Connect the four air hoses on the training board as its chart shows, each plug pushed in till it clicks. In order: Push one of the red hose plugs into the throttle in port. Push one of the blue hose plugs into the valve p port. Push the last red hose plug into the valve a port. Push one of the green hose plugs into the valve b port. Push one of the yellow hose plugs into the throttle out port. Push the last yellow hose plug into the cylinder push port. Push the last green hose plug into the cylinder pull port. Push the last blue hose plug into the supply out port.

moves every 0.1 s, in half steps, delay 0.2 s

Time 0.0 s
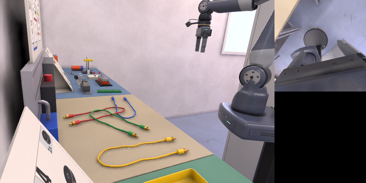C515 R588506510500600500505500600110e648438451

hold
B503498504
B510492513
B519485525
B529478537
B538473548
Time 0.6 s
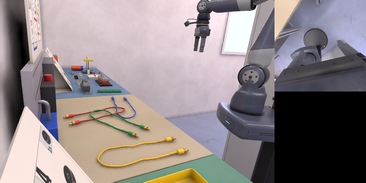C515 R584506510499600500503500600110e646438452

B544468556
B548466561
B552463567
B552463566
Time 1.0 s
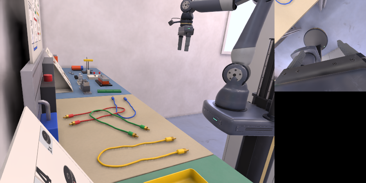C515 R560506511499600500487500599110e632438463

B551464564
B547467560
B542470554
B535474545
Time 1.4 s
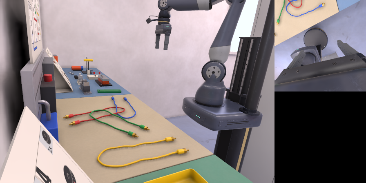C515 R529506508500600499468500595110e609438474

B525481533
B516488521
B507495509
hold
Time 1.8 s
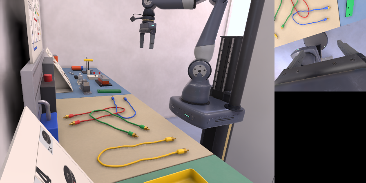C515 R510506502500600499457501590110e592438479

hold
hold
hold
R486506486498498505460
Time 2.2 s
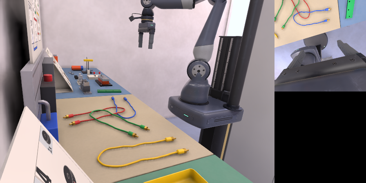C515 R509506502500600500456500590110e590438480

R469516466494496508460
R452526447494494513460
R440532432491492518460
R434534426488490521460
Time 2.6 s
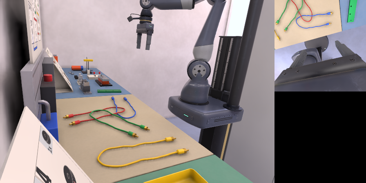C515 R505509497496600497454501589093e589437480

R430534423486490522460
R430536423486490522463
R432536422486490522500
R430536423486490522500
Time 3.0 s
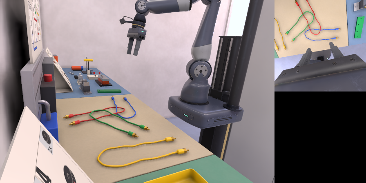C515 R490516481482598488448500585057e583437482

R431534425486490522500
R434534426486490520500
R436532427486490520500
R448524442489492517500
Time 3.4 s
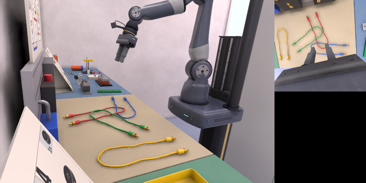C515 R476524464469592477442500581034e573437482

R463516460491496512500
R480508479496498506500
hold
hold
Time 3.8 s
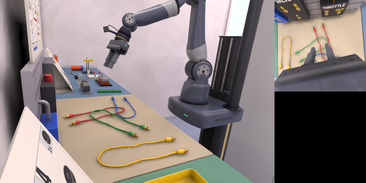C515 R466529452462587469438500579034e563439480

hold
hold
R491518499
R479540495
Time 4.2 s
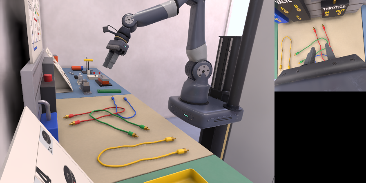C515 R465529452461587469438500578034e562439480

R464562489500498500500
R454574484500496500500
R443578482
R433570479498496501500
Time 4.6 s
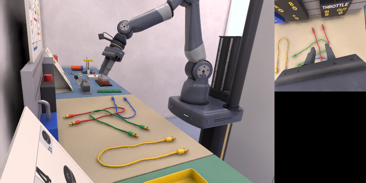C515 R460539450462587469437500578034e554441479

R426564475
R422560472501496502500
R430562470
R441564470499498503500
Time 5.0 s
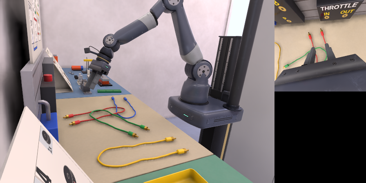C515 R444555445463587467435501576034e534450475

R457558475
R473542484
R489520493
hold
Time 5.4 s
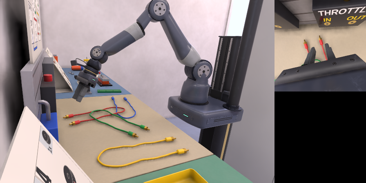C515 R433568439463587467434500575034e519462471

hold
hold
hold
hold
hold
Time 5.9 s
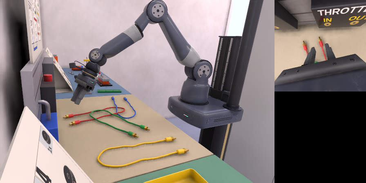C515 R432570438462586467434500575034e517464470

R503496501
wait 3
R495514498
R489530493
R485548486
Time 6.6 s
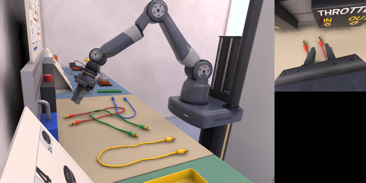C515 R432570438462586467434500575034e517464470

R483560483500498500500
R486556486
R491538493
R497522497
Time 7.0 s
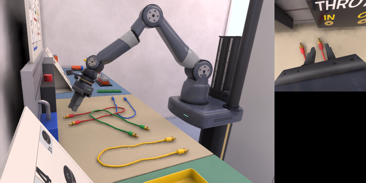C515 R429580436463587467434500575034e511471468

R500514500500500500466
hold
hold
hold
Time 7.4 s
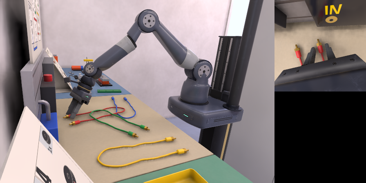C515 R427586434463587467433500575031e508476467

hold
hold
R501498502
R505480507500504500500
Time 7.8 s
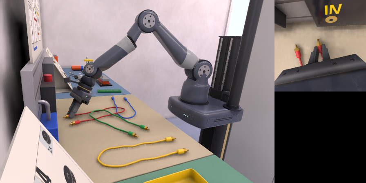C515 R427586434463586466433500575014e508476467

R505456513500510500500
R500432523500528500500
R492424530500544500500
R478444522500536500500
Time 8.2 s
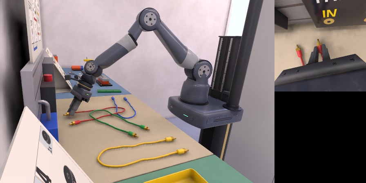C515 R427582436461586468436500577014e510473468

R468474511500518500500
R474492505
hold
hold
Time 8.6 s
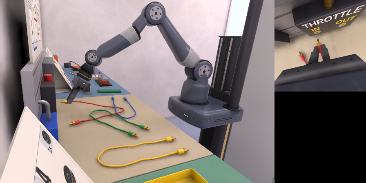C515 R423570440455587478456501590014e514468468

hold
hold
hold
R495498498
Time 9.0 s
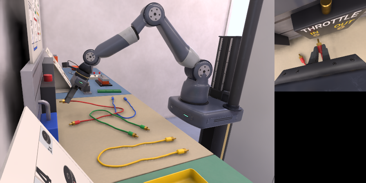C515 R422570440455587478456500590014e514468468

R487498492
R482498491
R482498491501502502500
R484500491
R482498491499500503500
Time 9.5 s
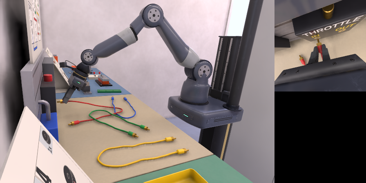C515 R419570439455587478456501590014e512470467

R478498491
R478498491
R473498490498500505500
R475498490
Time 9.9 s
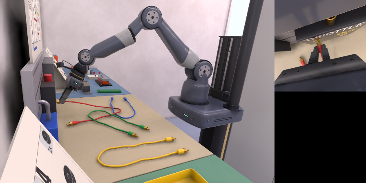C515 R417570437455587478457501590014e511472466

R483498495499502504500
R490498497
R496498499501500502500
R501498502
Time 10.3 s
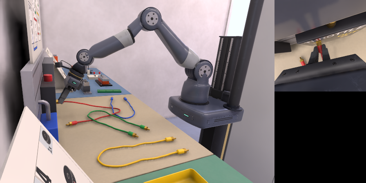C515 R416570437455587478457501590014e510473466

R501498502
R501498502
hold
hold
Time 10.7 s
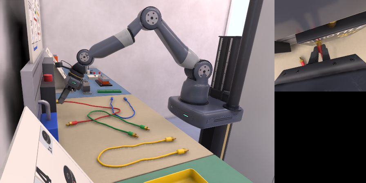C515 R416570437455587478457500590014e510473466

R501498502500500500518
R503496501
R513482508
R529466517500504500500
R552452535500518500500
R568450548500532500508
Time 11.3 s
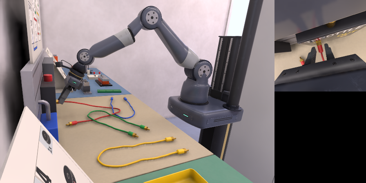C515 R416569438455587478457500590032e511471466

R578456559500540500500
R583468566500542500500
R585476572500542500500
R585482574500542500500
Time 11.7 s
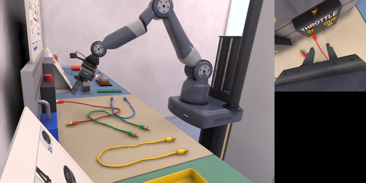C515 R430559447451586488476500597040e524458470

R585490574500542500500
R584496576501542497500
R585500580501542497500
R583506579500542500500
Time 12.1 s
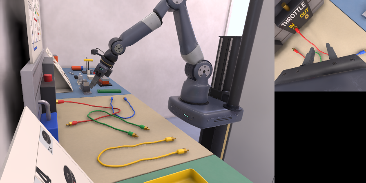C515 R448555463449586503507501600040e539448474

R583510579500544500500
R583514579502544499500
R580518582502542499500
R577524581500542500500
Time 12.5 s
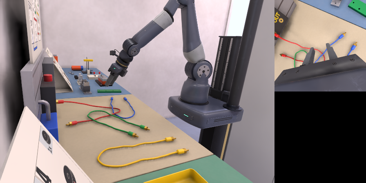C515 R466557480453586518538501593040e549443477

R575534582500544500500
R567540576501540497500
R543542557501526497500
R523540536
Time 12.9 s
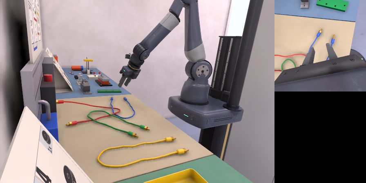C515 R483562497461586532565501576040e553441481

R510524516
R504506505
hold
hold
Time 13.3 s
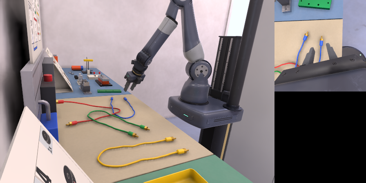C515 R489570506466587537573500568040e547444483

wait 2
R500500500
R500502500
hold
R500500500
hold
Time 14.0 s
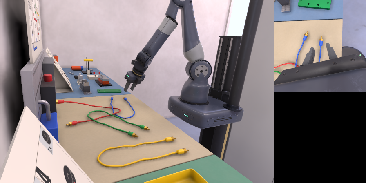C515 R489570506466587537573500568040e547444483

hold
R496514506
R489532512
R483550519
R482560521
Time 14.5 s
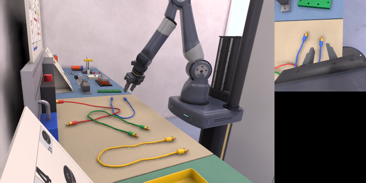C515 R488572507466586537573500568040e546444484

R485554518
R489540512
R498524505
R501514502
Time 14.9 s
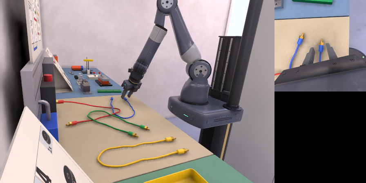C515 R485584511466587537573500568040e532452487

hold
R500502500
hold
R500502500500500500460
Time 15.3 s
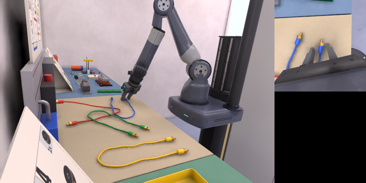C515 R484586511466586537573500568040e528454487

hold
hold
hold
R501502502
hold
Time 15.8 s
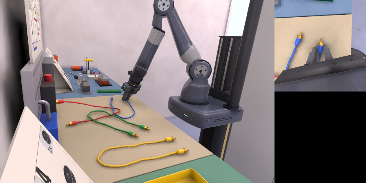C515 R484586511466586537573500568020e528454487

R500498500
R502482495
R503458484500498500500
R502434463500488500500
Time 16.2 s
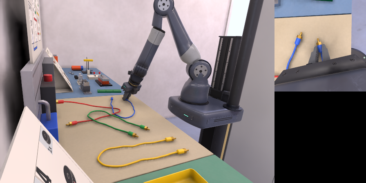C515 R485586511466586537573500568014e528454487

R498422446500478500500
R493420431500474500500
R487426422500472500500
R483432415498472501500
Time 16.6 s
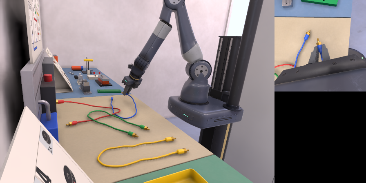C515 R485574504463586534567500574014e541446483

R481436409498472501500
R478442408500472500500
R475446405500470500500
R472452404499470498500
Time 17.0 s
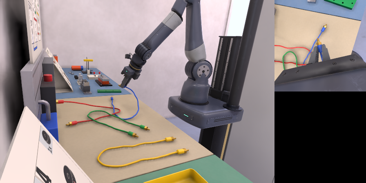C515 R482559485456586525551500586014e557440478

R472456402499472498500
R469462401498472501500
R467468401498472501500
R466472397500472500500
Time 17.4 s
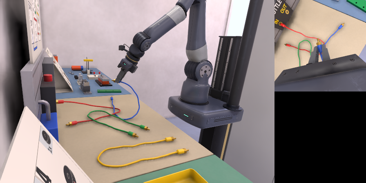C515 R476548464453587516531500595014e562439475

R466478397500472500500
R463486401498472501500
R460494398498472501500
R458504398498472501500
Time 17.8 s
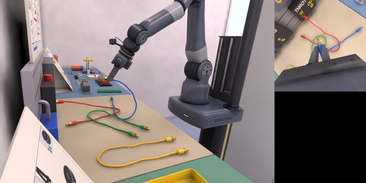C515 R469541442450587506511500599014e558441470

R457514403498472501500
R457526407500472500500
R457540413500472500500
R453556421498472501500
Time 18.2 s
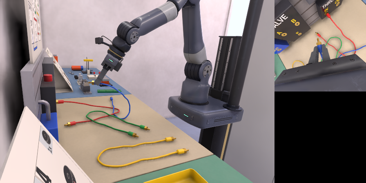C515 R460542419450587495489500599014e549446461

R455570433498472501500
R459578449498474501500
R464582464498476501500
R471572478498484501500
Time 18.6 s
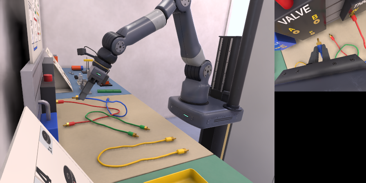C515 R450554401453587485469500595014e535456451

R481554490
R493526498500498500500
hold
hold
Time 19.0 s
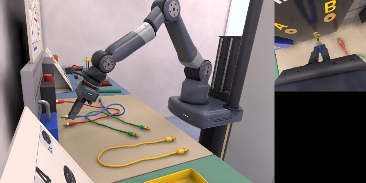C515 R444569395455587478457501591014e525466445

hold
hold
hold
R501498504
hold
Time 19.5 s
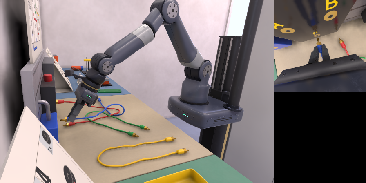C515 R443570395455587478457500590014e525467445

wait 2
R496498499
R490498497
R486498496499500503500
R485498495
R483498493
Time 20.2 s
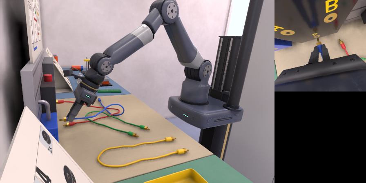C515 R442570394455587478457500590014e524468444

R480498492499500503500
R478496491
R478496491
R473498490
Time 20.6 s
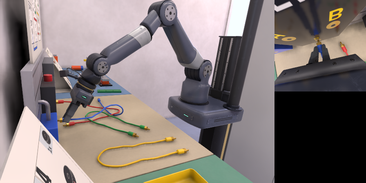C515 R439571393455586478457500590014e522470444

R476498492
R483498495
R490496497
R496496501499502503500
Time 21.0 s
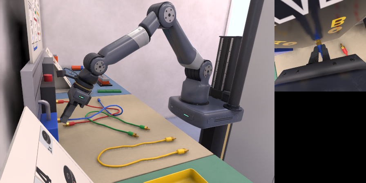C515 R438571392456587478457500590014e521472443

R501496502
hold
hold
R501498502500500500518
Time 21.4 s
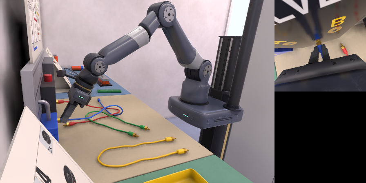C515 R438571392455587478457500590014e522471443

R501496504
R508484512
R515470524498496501514
R518464547500480500500
